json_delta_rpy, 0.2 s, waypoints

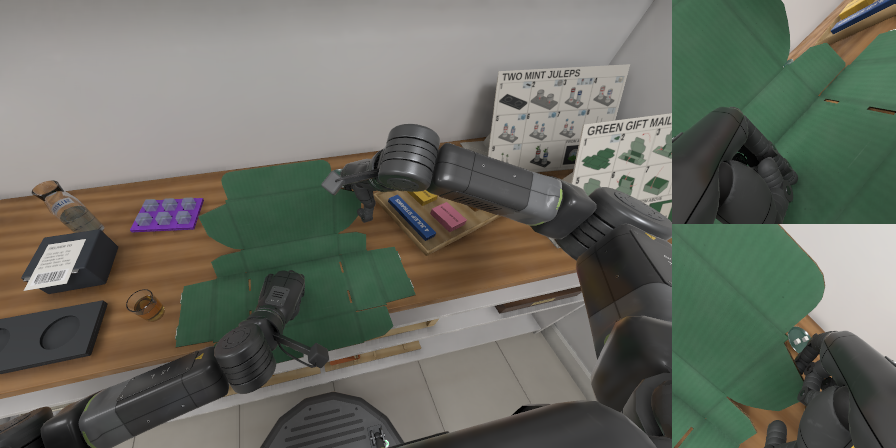R 466 -140 967, 3 0 -100, 98 18 3, 26, tips 17 18 106, 16 75 107, 6 44 74, -10 40 66, -21 39 60. L 368 2 814, 35 -16 -92, -84 37 -39, 0, tips 21 -44 80, 17 -48 125, 6 -44 75, -10 -40 66, -22 -39 60. Base. Head -12 48. Camera 84 -16 1384, 63 -14 -77, -21 -98 1

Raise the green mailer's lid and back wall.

{"right": {"position": {"x": -41.4, "y": -3.7, "z": -1.3}, "rotation": {"roll": 0.1, "pitch": 0.5, "yaw": 5.0}, "grip": 0.26, "thumb": {"thumb_x": -0.2, "thumb_y": -0.1, "thumb_z": 0.2}, "index": {"index_x": 0.6, "index_y": -2.8, "index_z": -0.9}, "middle": {"middle_x": -0.1, "middle_y": -0.3, "middle_z": 0.4}, "ring": {"ring_x": -0.1, "ring_y": 0.3, "ring_z": -0.4}, "little": {"little_x": 0.9, "little_y": 0.0, "little_z": 0.1}}, "left": {"position": {"x": -0.1, "y": 0.3, "z": -8.0}, "rotation": {"roll": 0.6, "pitch": 0.7, "yaw": 0.0}, "thumb": {"thumb_x": 0.1, "thumb_y": 0.6, "thumb_z": 0.7}, "index": {"index_x": -0.8, "index_y": -1.8, "index_z": 0.6}, "middle": {"middle_x": 0.0, "middle_y": 0.0, "middle_z": -0.1}, "ring": {"ring_x": 0.0, "ring_y": 0.0, "ring_z": -0.1}, "little": {"little_x": 0.3, "little_y": 0.3, "little_z": -0.2}}, "base": {"forward": 0.0, "left": 0.1, "turn_left": 0.0}}
